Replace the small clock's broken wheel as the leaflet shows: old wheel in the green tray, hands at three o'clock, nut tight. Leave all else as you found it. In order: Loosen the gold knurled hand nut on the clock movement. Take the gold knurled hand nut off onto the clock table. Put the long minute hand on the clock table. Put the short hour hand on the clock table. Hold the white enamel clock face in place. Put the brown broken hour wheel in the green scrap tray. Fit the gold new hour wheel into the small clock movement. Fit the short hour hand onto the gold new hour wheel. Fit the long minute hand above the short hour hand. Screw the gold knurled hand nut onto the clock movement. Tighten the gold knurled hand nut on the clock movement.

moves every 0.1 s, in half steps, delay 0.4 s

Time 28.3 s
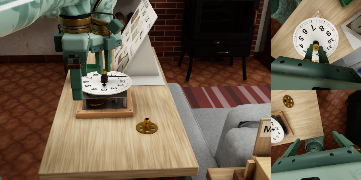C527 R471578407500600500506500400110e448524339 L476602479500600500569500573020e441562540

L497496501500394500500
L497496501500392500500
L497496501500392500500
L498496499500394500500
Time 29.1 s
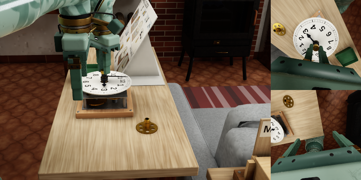C527 R471578407500600500506500400110e448524339 L476602479500600499425500566020e440547542

L500494500501394498500
L500494500501394498500
L499494502501394498500
L499494502501394498500
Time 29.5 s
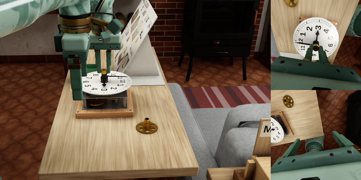C527 R471578407500600500506500400110e448524339 L476602479500600500400500492020e440540541

L499494502501394498500
L499494502501394498500
L499494502501394498500
L499494502501396498500
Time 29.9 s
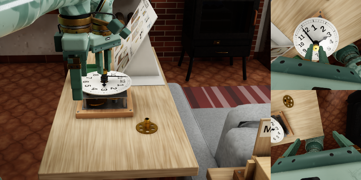C527 R471578407500600500506500400110e448524339 L476602479500600500437500423020e439533539

L499494502501396498500
L499494502501394498500e495480491
L499494502501396498500
L499494502501394498500
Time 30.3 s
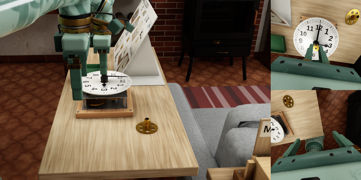C527 R471578407500600500506500400110e448524339 L476602479500600500513500401020e438526536

L499494502501396498500
L501492503501426498500
L501492503501470498500
L499492502501494498500
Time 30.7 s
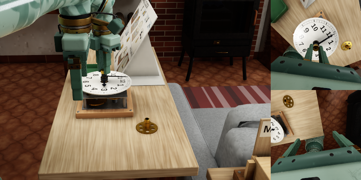C527 R472578407500600500506500400110e448524339 L476602479499600500580501439020e437521533

hold
L497498501500500500500
hold
hold
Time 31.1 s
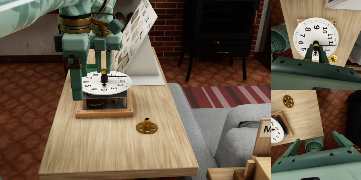C527 R471578407500600500506500400110e448524339 L476602479499600500599501489020e436515530

hold
hold
L497498501500500500500
hold
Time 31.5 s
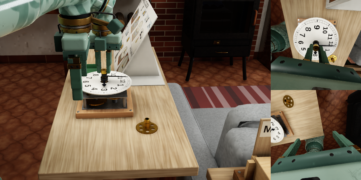C527 R471578407500600500506500400110e448523339 L476602479499600499600501490020e436515530

hold
hold
L497498501500502500511
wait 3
L501498498501520498500
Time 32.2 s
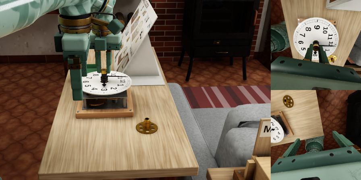C527 R471578407500600500506500400110e448524339 L476602479499600499600501491020e436515530

L500496500501560498500
L499496502502592501500
L499498502502604501500
L500500500500604500500
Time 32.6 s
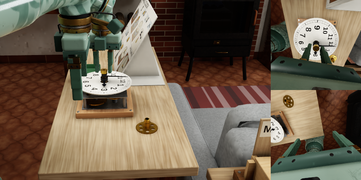C527 R471578407500600500506500400110e448524339 L476602479499600499600501491031e436515530

L498500499499604502500
L499500502502602501500
L500500500502604501500
L498498499499604502500
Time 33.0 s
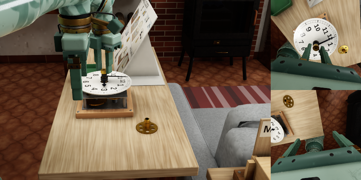C527 R471578407500600500506500400110e448524339 L476601479500600500577500436031e437521534

L498498499499604502500
L498500499500604500500
L498500499502604501500
L498500499502604501500
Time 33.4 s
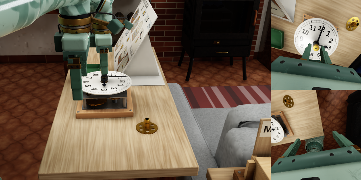C527 R471578407500600500506500400110e448524339 L476601479500600500508500400031e438529538

L498500499500604500500
L497500501500604500500
L499500502500604500500
L500500500502602501500
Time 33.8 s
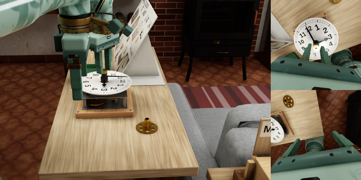C527 R471578407500600500506500400110e448524339 L476601479500600500435500424031e439536540

L498500499502604501500
L498500499499604502500
L498500499499604502500
L498500499500602500500
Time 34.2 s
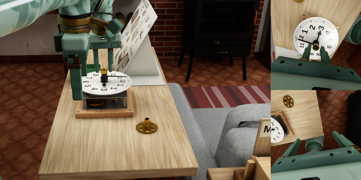C527 R471578407500600500506500400110e448524339 L476601479500600499400500493031e440544542

L498500499500604500500
L498500499502604501500
L498500499502604501500
L500498500500602500500
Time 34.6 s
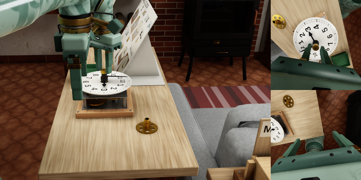C527 R471578407500600500506500400110e448524339 L476601479499600500426500567031e441550542

L500498500500604500500
L498500499500604500500
L498500499500604500500
L498500499500604500500
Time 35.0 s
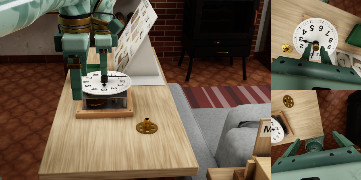C527 R471578407500600500506500400110e448524339 L476601479499600501495499600031e441557541

L498500499500604500500
L500500500500602500500
L500500500502602501500
L498500499502586501500
